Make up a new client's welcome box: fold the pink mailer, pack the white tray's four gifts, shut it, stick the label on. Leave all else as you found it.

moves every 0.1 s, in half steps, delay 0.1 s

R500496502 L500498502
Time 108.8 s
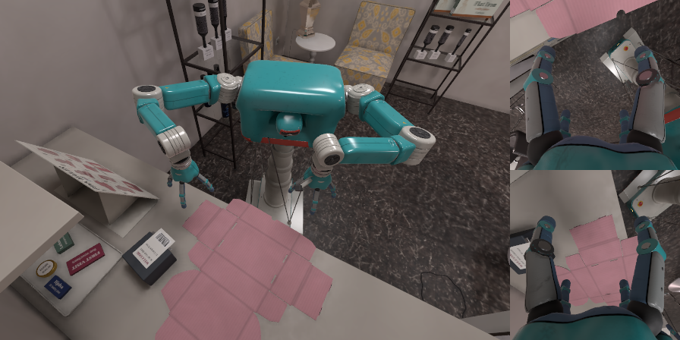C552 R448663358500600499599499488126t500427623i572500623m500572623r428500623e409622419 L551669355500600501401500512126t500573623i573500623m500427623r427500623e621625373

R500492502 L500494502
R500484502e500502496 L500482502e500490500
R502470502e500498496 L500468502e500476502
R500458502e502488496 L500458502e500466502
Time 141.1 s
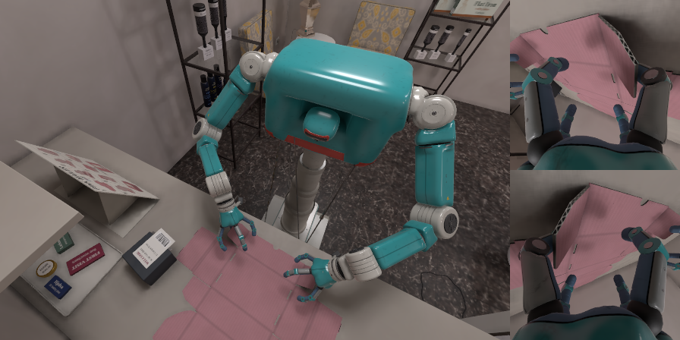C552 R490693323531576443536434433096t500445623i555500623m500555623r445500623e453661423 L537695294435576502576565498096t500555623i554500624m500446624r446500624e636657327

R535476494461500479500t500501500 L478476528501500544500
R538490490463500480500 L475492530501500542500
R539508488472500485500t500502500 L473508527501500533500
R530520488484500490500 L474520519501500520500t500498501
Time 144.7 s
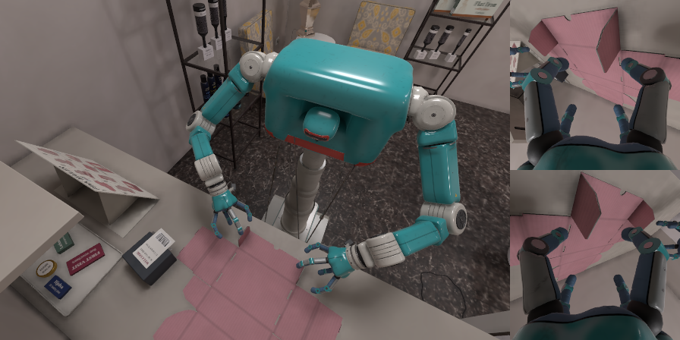C552 R484678327538572441538430439096t500445623i555500623m500555623r445500623e447657429 L544681294430572498572570502095t500554623i554500624m500446624r445500623e645658330

R434508425511502508500 L474508406500500487500
R435508427512502507500 L474508406500500487500
R436510429512500507500 L475510408500498487500
R442522437508500507500 L478522419499498489500
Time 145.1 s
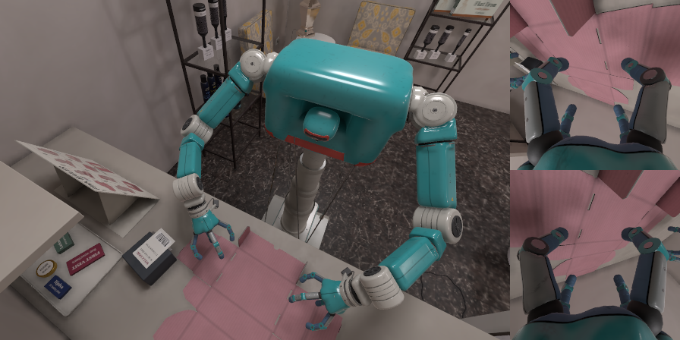C552 R470681311533579448541438433096t500445623i555500623m500555623r445500623e447650413 L538683273438578499578562503095t500554623i554500624m500446624r445500623e630649320

R456536450507500505500 L484536436500500491500
R476544474504502505500 L491544464499500494500
R490542494 L498544487
R498528505 L503528501
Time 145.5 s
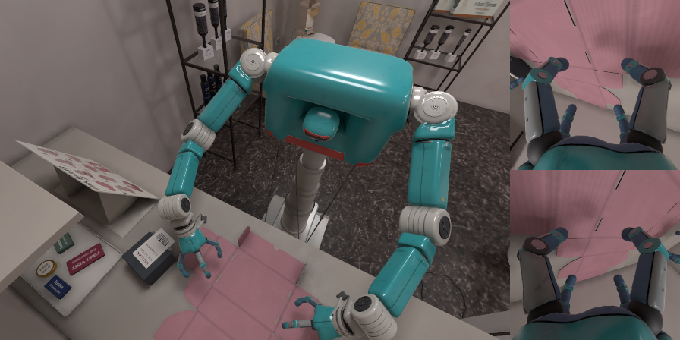C552 R463689302531582452543443430096t500445623i555500623m500555623r445500623e451645400 L535691262442582499582558502095t500554623i554500624m500446624r445500623e615642316

R502508504 L504508503
hold
hold
R500498522503502501500 L518498509500500496500
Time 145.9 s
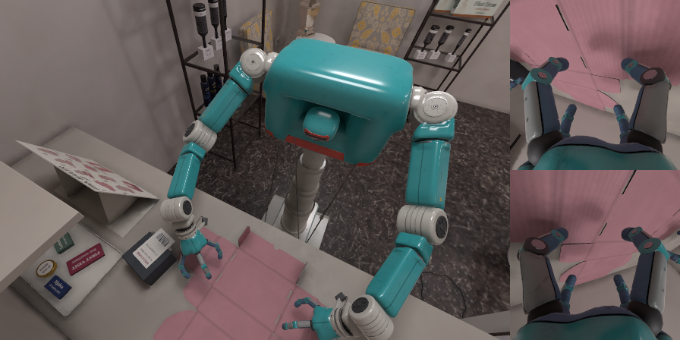C552 R462692302530582451543443430096t500445623i555500623m500555623r445500623e452646400 L535694262443582498582558502095t500554623i554500624m500446624r445500623e614643317

R499500547506504504500 L537500520500504491500
R498502574510504506500 L557504530501506488500
R495504589512506505500 L571504532500508487500
R484506590512506505500 L579508519500506487500
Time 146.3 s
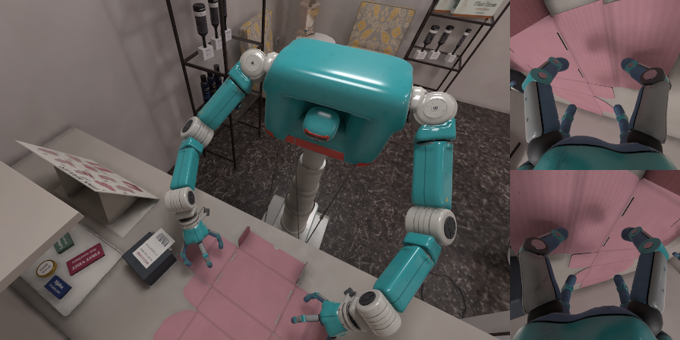C552 R462693313526585455543448426096t500445623i555500623m500555623r445500623e448648408 L544695266448586500586552500095t500554623i554500624m500446624r445500623e621645317

R472508585509504505500 L577510502500504491500
R462514568 L565516488
R459518549 L547520486
R478522524500500500500 L519522493
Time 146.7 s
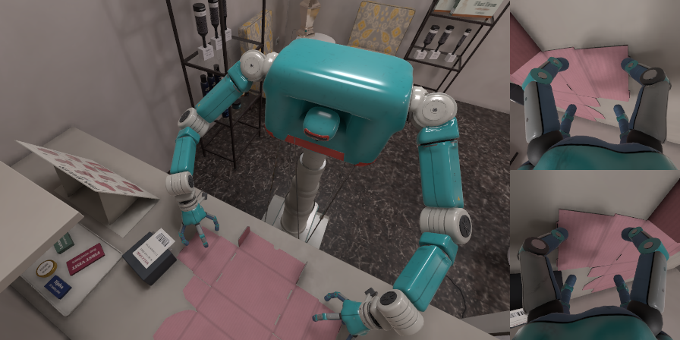C552 R455696329523588459542453423096t500445623i555500623m500555623r445500623e442650423 L559698266453588501588547498095t500554623i554500624m500446624r445500623e633647318

R501524502 L497520504
R515516490 L485510510
R520504490 L485502514
R520498504 L494500523
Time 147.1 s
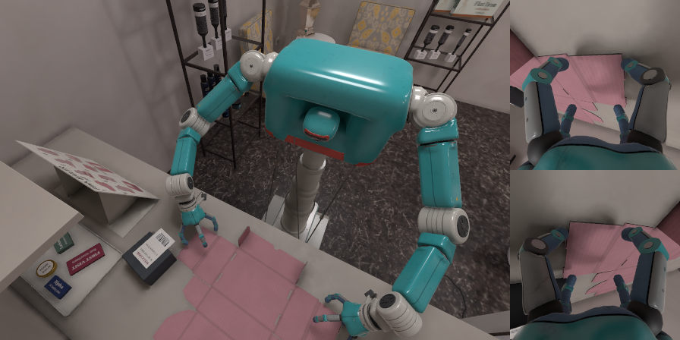C552 R455700330523588458542453423096t500445623i555500623m500555623r445500623e443651425 L559702267453588501588547498095t500554623i554500624m500446624r445500623e633648319

R517498521 L508500534500498500500
R520498537500498500500t500502501 L520500550
R527498547 L529500564
R531500554499496498500t500503501 L533500568501496502500
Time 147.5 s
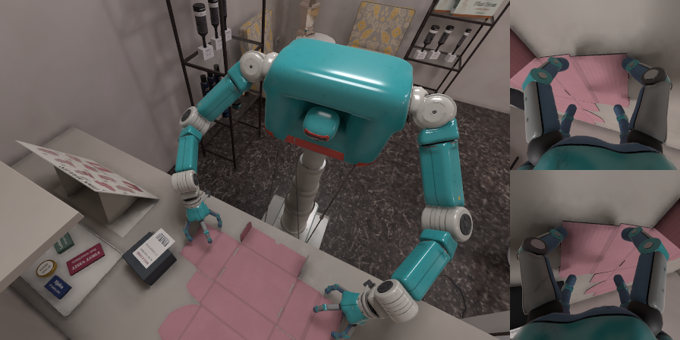C552 R458700335522588459543453423098t500443623i555500623m500555623r445500623e442652428 L561702274454589500589546498096t500555623i554500624m500446624r445500623e638651322

R531500558 L533500571
R532500560501496497500t500503500 L533500573503496501500
R533500558t500503500 L533500571503496501500
R532500556499498498500 L533500571501496502500
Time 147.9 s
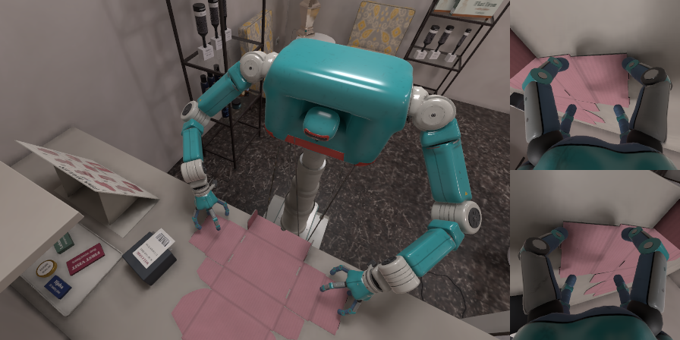C552 R464700347524589460545454424096t500445623i555500623m500555623r445500623e441653439 L568702288454589499589546500096t500555623i554500624m500446624r445500623e651654329

R530498552499498498500t500503500 L531500567501496502500
R523498542499498498500 L525500557t500498501
R515496531499498498500 L519500540
R497490521t500504501 L519492515502498504500t500497501
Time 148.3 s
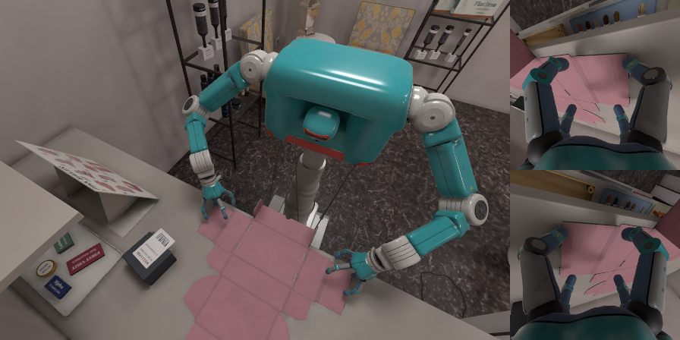C552 R469700356524588460547453425096t500445623i555500623m500555623r445500623e441653448 L575701300454589498589546502096t500555623i554500624m500446624r445500623e662656336

R482478509 L519482493t500498500
R480466478499500498500t500501500 L493466472
R490460447496500497500t500498500 L461458461502500504500t500501500
R497472421496500495500 L436470456501500506500t500501500
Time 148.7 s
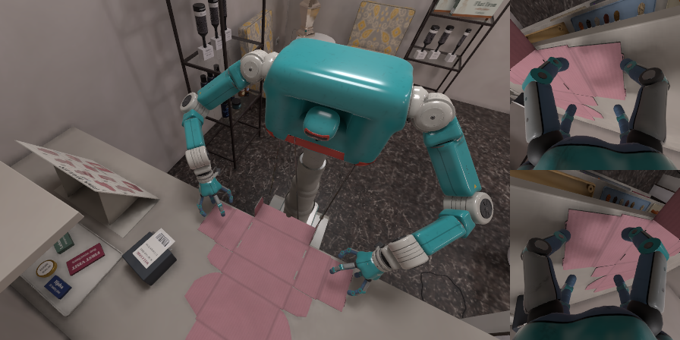C552 R467695355525588460546452425093t500448624i555500623m500555623r445500623e439651449 L575697298452588498588548503094t500553624i554500624m500446624r445500623e664654336

R500488409494500496500 L424486450499500507500
R503494405494500496500 L418494451499500507500
R503496405492500497500 L418494451500500509500
R503496403492500497500 L418496451500500509500
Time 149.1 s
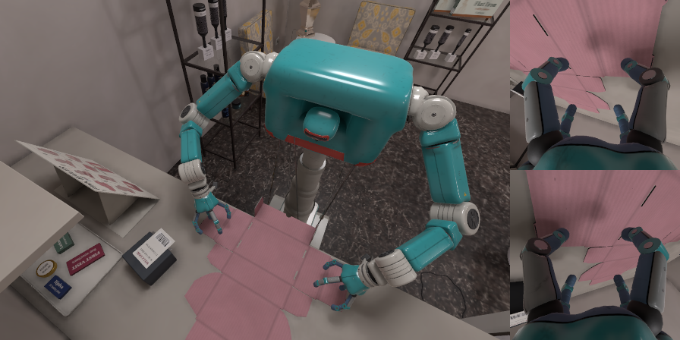C552 R467692335528585456545448428095t500446624i555500623m500555623r445500623e441652433 L558694287448585499585552503095t500554624i554500624m500446624r445500623e649654327

R503496407494500496500 L421496452499500507500
R502494423494500496500 L434494461499500507500
R501494444495502498500 L450494471
R501496470 L474496484499498503500
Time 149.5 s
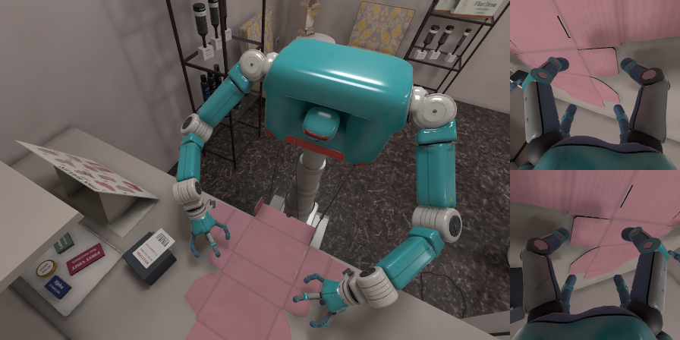C552 R467692317531582452543443430095t500446624i555500623m500555623r445500623e446651416 L543694277443582499582557503095t500554624i554500624m500446624r445500623e632652322

hold
L501496502
hold
hold
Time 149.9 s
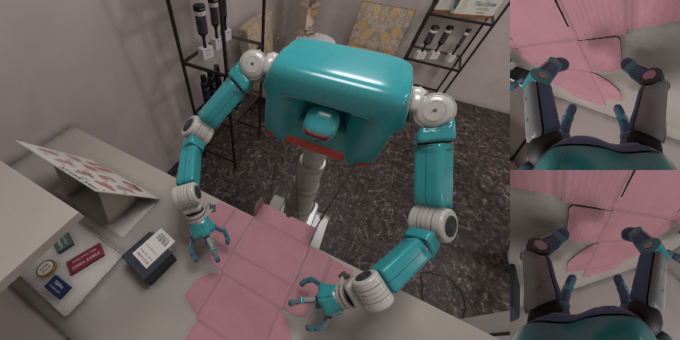C552 R467692314530582452543443430095t500446624i555500623m500555623r445500623e447651413 L540694276443582498582557503095t500554624i554500624m500446624r445500623e628651321

hold
R497516499 L496516497
R496534495 L493534495
R496536495 L494534496
R497526499 L499524498
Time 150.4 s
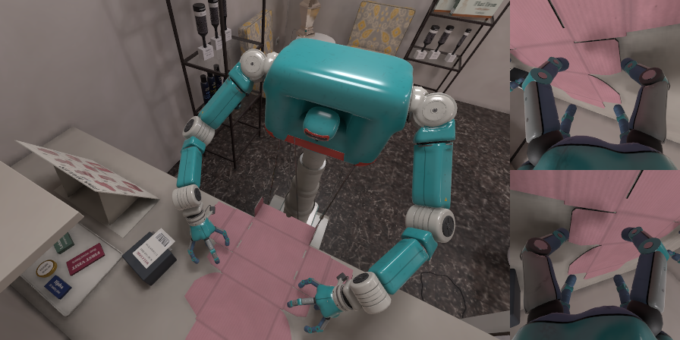C552 R467696314530582452543443430095t500446624i555500623m500555623r445500623e449652412 L540698275443582498582557503095t500554624i554500624m500446624r445500623e626652322

R501512502 L501512502
hold
Rt500497499 L501502502t500503500
R501502502499500498500 L501502502
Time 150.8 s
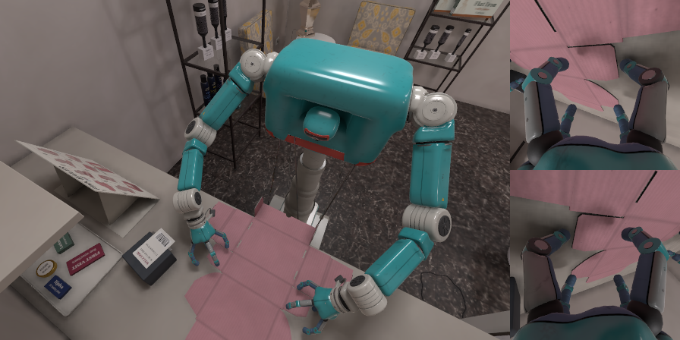C552 R466699313530582452543443430093t500448624i555500623m500555623r445500623e450652412 L539701275443582498582557503093t500552624i554500624m500446624r445500623e625652322

R501502502 Lt500503500
Rt500496500 Lt500504499
R503502501 L499502503
R510502497t500495500 L492502506t500505499
R519502493 L485502510
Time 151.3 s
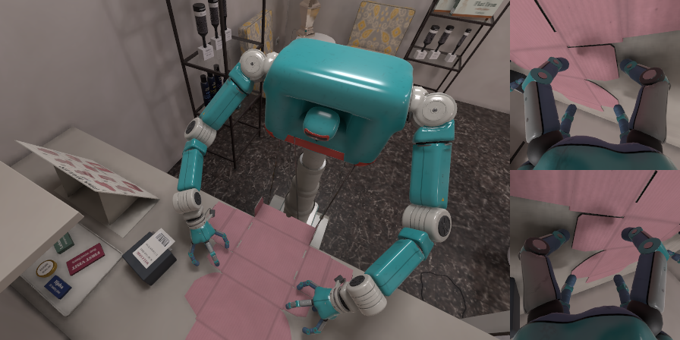C552 R466699313530582451543443430094t500447623i555500623m500555623r445500623e450652412 L539701275443582498582557503094t500553623i554500624m500446624r445500623e625652322

R522504489 L480502514t500504500
R521504492t500496500 L482504513501500502500
R520504504 L491504518
R521506516t500498501 L502506526
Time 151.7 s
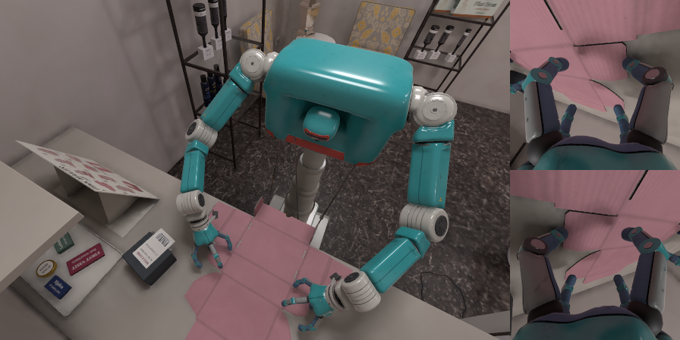C552 R469699311530582452543443430097t500444623i555500623m500555623r445500623e451652410 L536700277443582498582557503097t500557622i554500624m500446624r445500623e623652322

R525508528 L510506538t500500501
R527508536t500500501 L515506544t500499501
R526508534t500501501 L513506540t500498501
R522506527t500501501 L508506534t500497501
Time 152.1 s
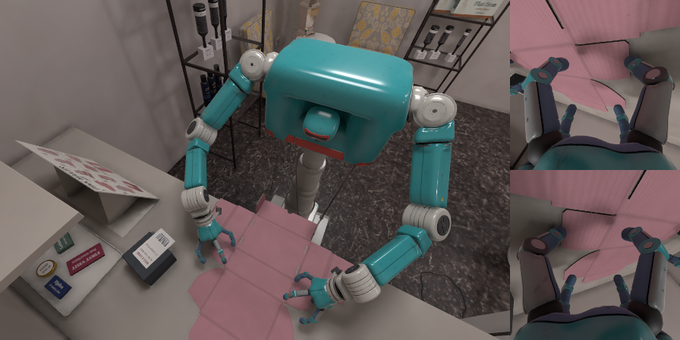C552 R472698316529583452544444430098t500443623i555500623m500555623r445500623e450654414 L538700282444583497583556502099t500558623i554500624m500446624r445500623e628655324

R519496515t500501501 L502496523t500497501
R514486506t500502501 L496484515t500496501
R513474498t500504500 L491472509t500494501
R513462494t500507500 L489462510t500492501
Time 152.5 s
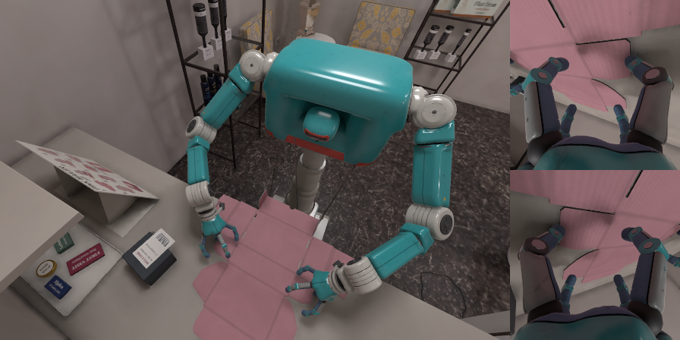C552 R475698320530583452544444430101t500440623i555500623m500555623r445500623e449655417 L540699286444583498583556502101t500560623i554500624m500446624r445500623e631656325

R519456493t500509500 L484458512t500491501
R524456490t500512501 L478458515t500489501
R529462486t500514501 L473460518t500488501
R529470486498500496500t500515501 L473470518t500487501
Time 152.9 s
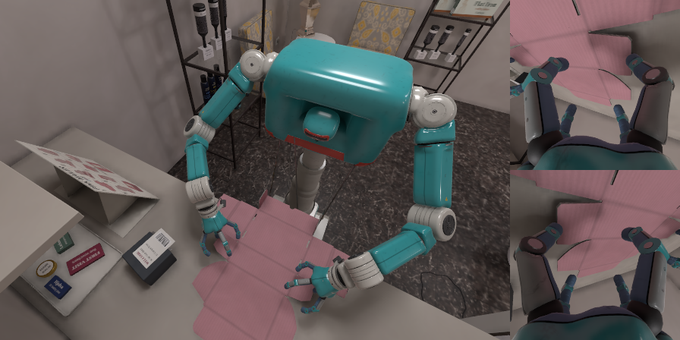C552 R477690319529583452544444430104t500437622i555500623m500555623r445500623e448653415 L538692287444583498583556502102t500561623i554500624m500446624r445500623e630654323

R513484494502500499500t500517501 L488484508503500496500t500486501
R491500504508500503500t500517501 L508500494503500492500t500486501
R472516511508502503500t500513501 L523518484501498493500t500489501
R466526517505502502500t500501501 L533528481499498494500t500498500
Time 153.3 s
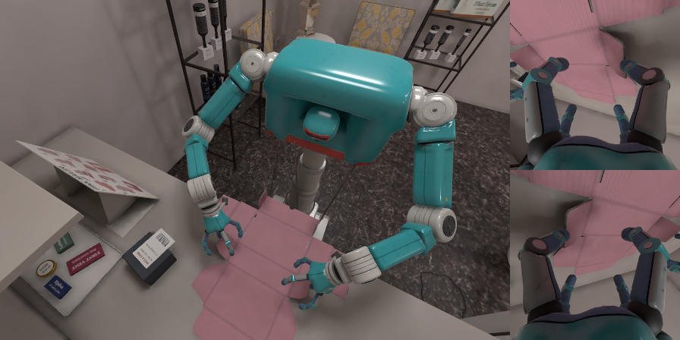C552 R478687318528585456545447428090t500451623i555500623m500555623r445500623e448651412 L536688287447585499585553502091t500550624i554500624m500446624r445500623e628652321

R474536519503500501500t500493500 L531536487t500506500
R482544513t500491500 L522542491t500508500
R494544505 L507544496t500506500
R504536498 L496536502
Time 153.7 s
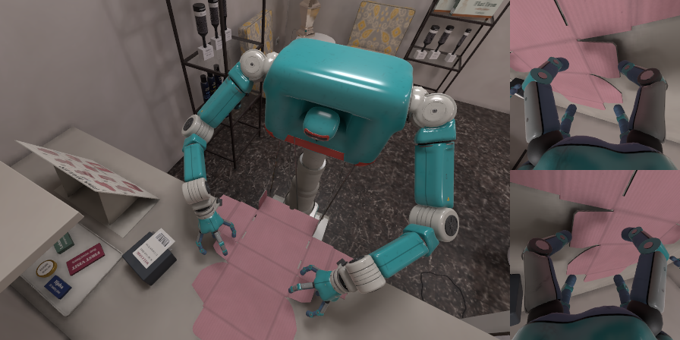C552 R472695321527587458546450426092t500449624i555500623m500555623r445500623e447652415 L542696284450587498586550503092t500551624i554500624m500446624r445500623e631653323

R506518499 L495520504
hold
R501500502 Lt500501500
Lt500502499
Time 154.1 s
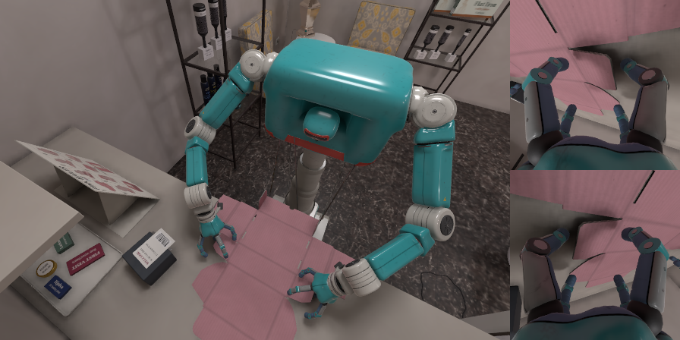C552 R472700320527587458546450426095t500446624i555500623m500555623r445500623e449654415 L542701284450586498586550503094t500553624i554500624m500446624r445500623e630655324

R504498498t500499499 L497498504502500499500
R516498492501500502500t500498499 L484498508501500497500
R528496484504500503500 L469498513501500497500
R534494479504502503500t500499500 L461496515500500496500t500501500
R534488479 L461492517
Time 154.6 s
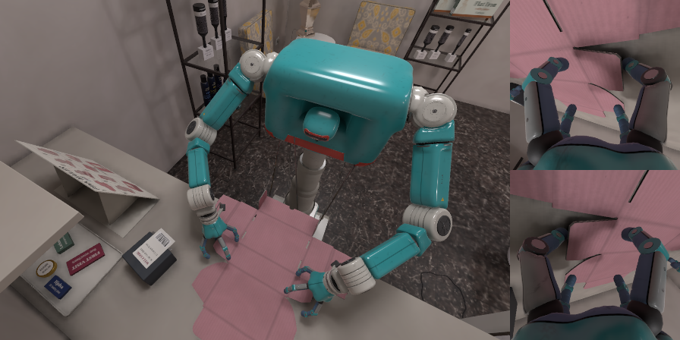C552 R475700319526587459546452426096t500445623i555500623m500555623r445500623e450653413 L539702286451587499587549503096t500555623i554500624m500446624r445500623e626654324

R532482484496500497500t500501501 L466484517499500503500
R530474490490500494500 L473474518499500512500t500499500
R526466494479500488500t500502501 L481464516498500523500
R521462498469500482500 L488462517500500536500
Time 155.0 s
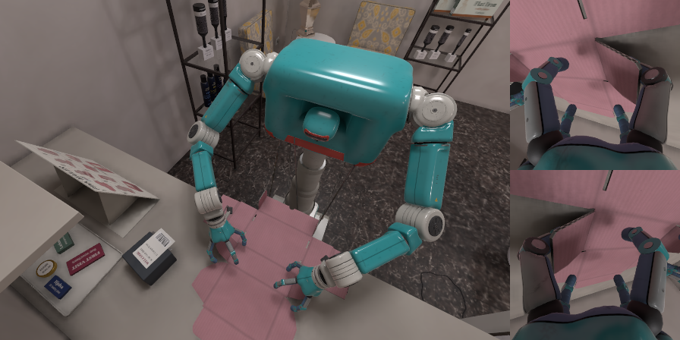C552 R482697315527586457545449427097t500444623i555500623m500555623r445500623e453654409 L531699289450586498586550503097t500556623i554500624m500446624r445500623e622654324

R521468503462500476500 L492466520501502547500
R526476503455500473500t500502500 L488474521500502554500t500498501
R532490498458500474500t500503500 L481488525498500550500
R536504491464500477500 L475504526498498541500t500496501
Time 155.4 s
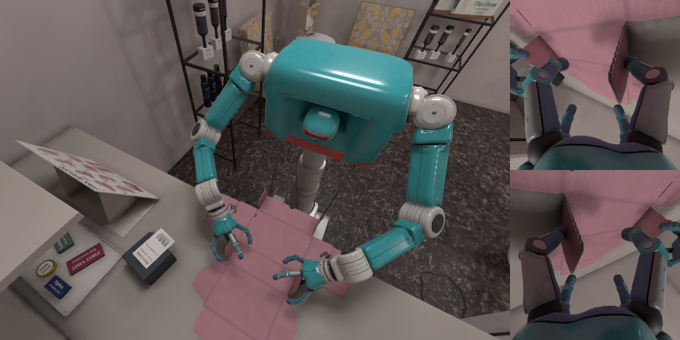C552 R487690314539566436535425444097t500444623i555500623m500555623r445500623e454660420 L528692292425567499567575502098t500557623i554500624m500446624r445500623e629661330

R530518490478500486500 L476518519499498525500
R522524491t500503500 L480524514501500511500t500496500
R512518497 L488518508
hold
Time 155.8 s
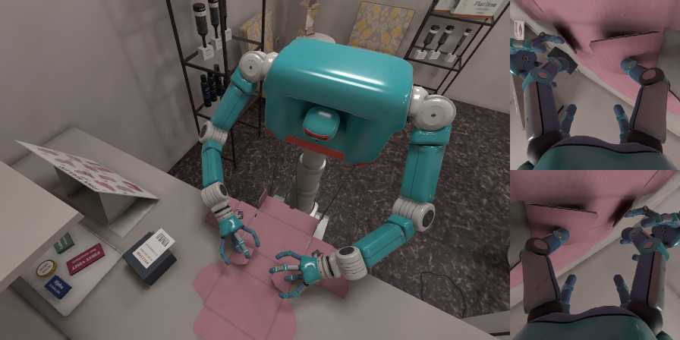C552 R493692312546550426526413457094t500447623i555500623m500555623r445500623e459666424 L523694296414550498550586502094t500553624i554500624m500446624r445500623e629667337

Rt500499500 Lt500501500
Rt500498500 Lt500502500
hold
Rt500497499 Lt500503500
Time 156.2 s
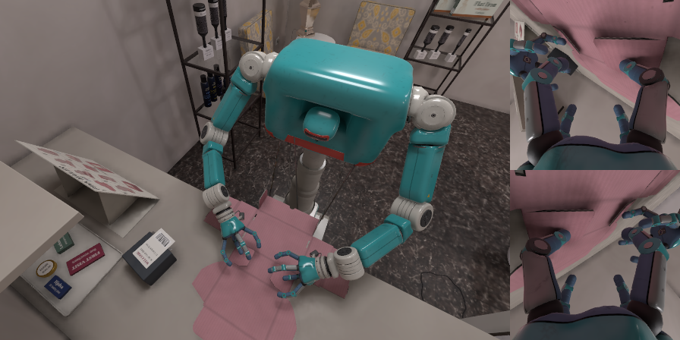C552 R494693312546550426526413457093t500448623i555500623m500555623r445500623e460666423 L522696297413550498550587502093t500552623i554500624m500446624r445500623e629667338

hold
Rt500496500 Lt500504500
R498498501t500496500
R498500501
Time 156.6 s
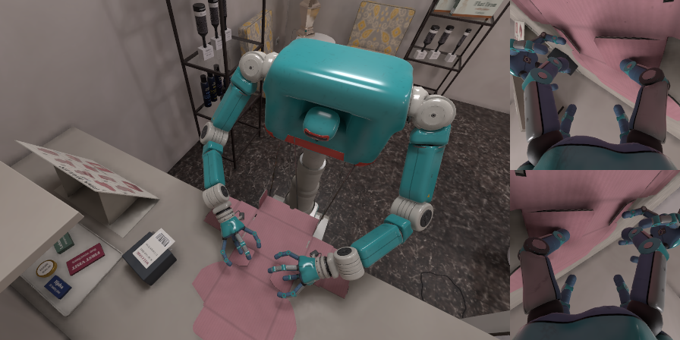C552 R494693312546550426526413457094t500447623i555500623m500555623r445500623e460666423 L522696297413550498550587502094t500553623i554500624m500446624r445500623e629667338

Rt500496500 Lt500504499
hold
Rt500495500 Lt500504499
hold
R497488504 L504488500t500505500
R490468507t500494500 L511470499
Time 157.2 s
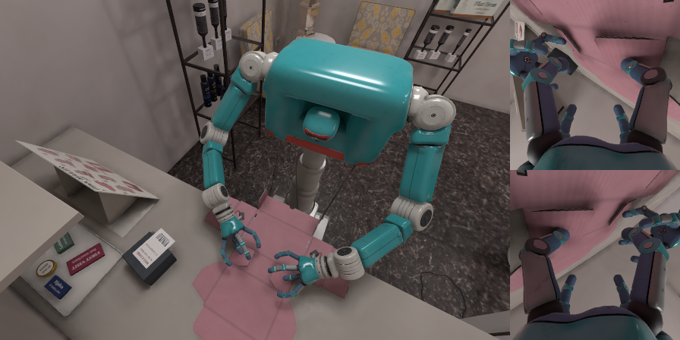C552 R493693312546550426526413457094t500447623i555500623m500555623r445500623e460666423 L522695297413550498550587502094t500554623i554500624m500446624r445500623e629667338

R478446513504500503500 L522448494500500496500
R461430521512500507500 L533434486498500487500
R456432537521492516500t500502500 L537434484497506475500t500498500
R463450561528480526500t500504500 L534450492495516462500t500497500
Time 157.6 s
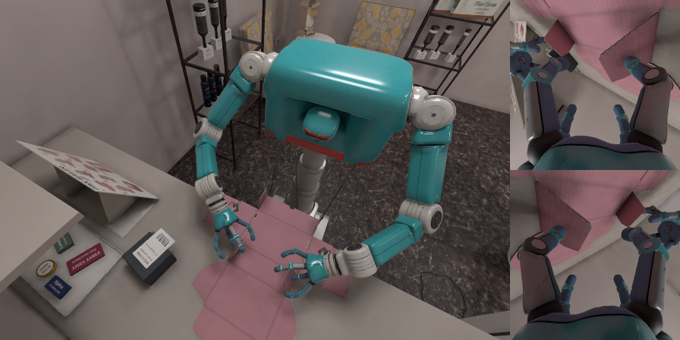C552 R487682316544557430530418452100t500441623i555500623m500555623r445500623e454662424 L528685295417556498556583501099t500558623i554500624m500446624r445500623e633664334

R480474581530466530500e446446509 L524470504493526454500
R496492596527456532500e456454515 L515486517491532453500
R511500599522450531500e463462516 L507498528490536456500
R521504597522450531500 L499506534490538456500
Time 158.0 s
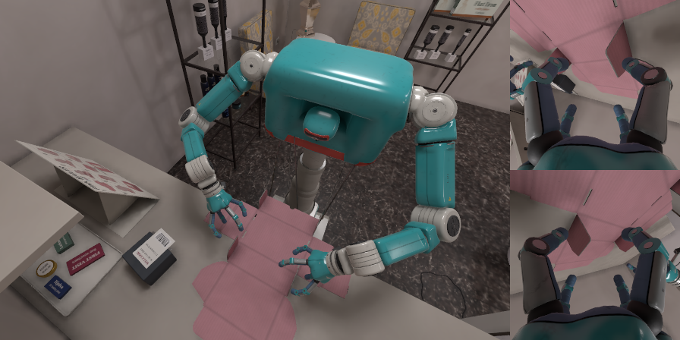C552 R484678334543578455560438449096t500445623i555500623m500555623r445500623e442651426 L533680296440579508578561483096t500555623i554500624m500446624r445500623e631652322

R534502588519450533500 L491508536489536454500
R550502576513452536500 L482512540487532455500
R570502561508452539500 L467518547484526454500
R588500548503454538500 L448528552482514453500
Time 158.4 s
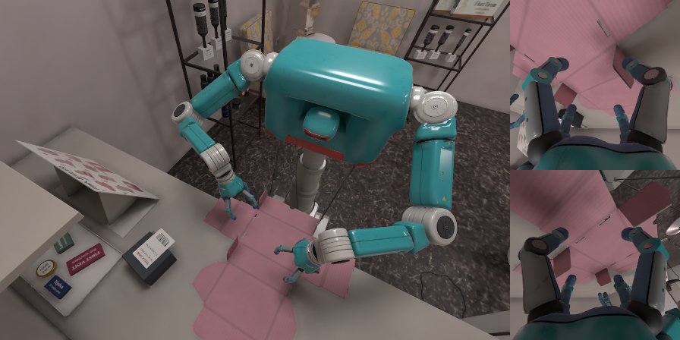C552 R492680352532592479588463471096t500445623i555500623m500555623r445500623e437645426 L531684304472595512586530458096t500555623i554500624m500446624r445500623e618642316

R599498538500454540500 L442542551482506458500
R601496533495456540500 L454558538486502471500
R606496530495456540500e568490389 L475564521490500485500
R607500528495458540500e576462374 L493556508
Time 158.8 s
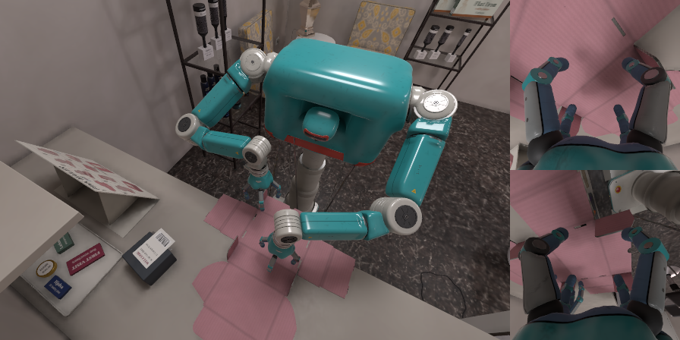C552 R512680360509598484600491503096t500445623i555500623m500555623r445500623e445644408 L521694313499600501588501452096t500555623i554500624m500446624r445500623e595638320

R590522525492464537500e577448384 L499538503
R560556522485476529500e569474426 L500516500
R534572519484486521500e551508468
R516568514484494512500
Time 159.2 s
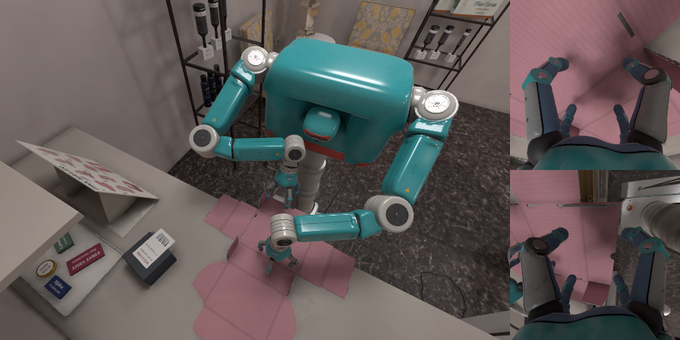C552 R529688365488596476595518525096t500445623i555500623m500555623r445500623e461637386 L521702313500600500588500452096t500555623i554500624m500446624r445500623e592641324

R505544506489500505500
R502520504
R501502502500500500500
hold
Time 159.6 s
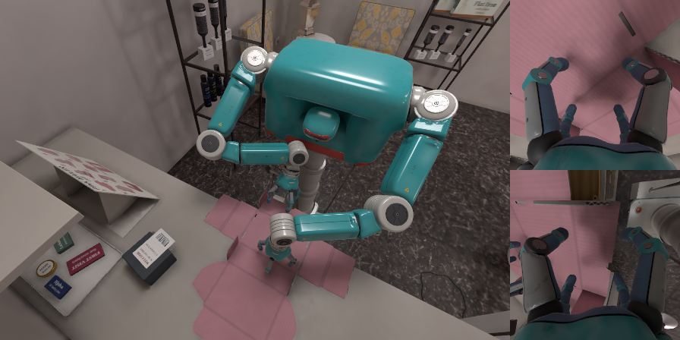C552 R530696366484594470594524525096t500445623i555500623m500555623r445500623e466641385 L521701313500600500588500452096t500555623i554500624m500446624r445500623e592641324

hold
R500516500495500503500 L501510502
R502536499489500505500 L503524501
R507546501487500506500 L504530503
R507544501487500506500 L501528502
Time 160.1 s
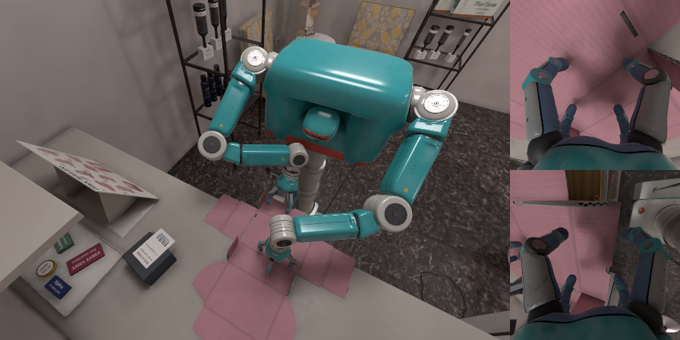C552 R530700366482593467593527524096t500445623i555500623m500555623r445500623e467643386 L521704313500600500588500452096t500555623i554500624m500446624r445500623e592642324

R503526501 L500524500
R499508498496500502500 L501524502t500499500
R490496485490500507500 L501524502
R485490474483500511500
